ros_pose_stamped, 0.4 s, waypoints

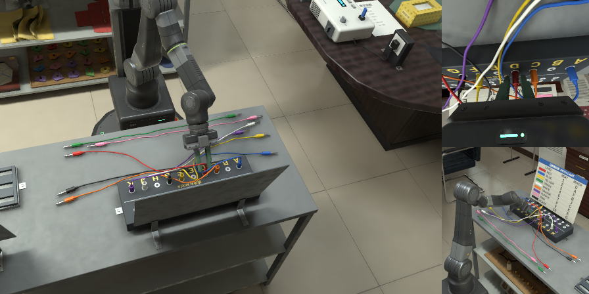R 656 87 78, 70 0 -72, 0 100 -1, 23. Base. Camera 1375 -250 1232, -54 29 -79, 33 94 12
pose: {position: {x: 0.6558, y: 0.0866, z: 0.0781}, orientation: {x: -0.003, y: 0.927, z: -0.002, w: 0.375}}
gripper: {position: 0.0226}
base: {forward: 0.0000, left: 0.0000, turn_left: 0.000}

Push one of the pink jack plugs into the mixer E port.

pose: {position: {x: 0.5664, y: 0.0731, z: 0.1338}, orientation: {x: -0.139, y: 0.961, z: 0.032, w: 0.238}}
base: {forward: -0.0001, left: 0.0000, turn_left: 0.000}
